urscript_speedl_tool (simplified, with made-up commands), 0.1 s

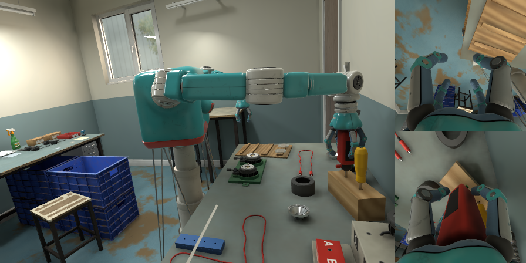R 436 295 738, -1 100 -2, -9 -2 -100, 56, tips 0 -35 123, 35 0 123, 0 34 123, -35 0 123. L 246 301 1450, -1 100 0, 56 1 -83, 64, tips 0 39 123, 39 0 123, 0 -38 123, -39 0 123. Base. Camera 453, -3 23 97, 99 13 0

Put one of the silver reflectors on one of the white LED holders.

right: speedl(in_tool([-0.001, 0.003, -0.110, 0.00, 0.00, 0.00]), a=5)
right: rq_move(142)
right: set_thumb([0.000, 0.000, 0.000])
right: set_index([0.000, 0.000, 0.000])
right: set_middle([0.000, 0.000, 0.000])
right: set_ring([0.000, 0.000, 0.000])
left: speedl(in_tool([0.000, 0.000, 0.000, 0.00, 0.00, 0.00]), a=5)
left: rq_move(125)
left: set_thumb([0.000, 0.000, 0.000])
left: set_index([0.000, 0.000, 0.000])
left: set_middle([0.000, 0.000, 0.000])
left: set_ring([0.000, 0.000, 0.000])
set_base([0.000, 0.000, 0.00])
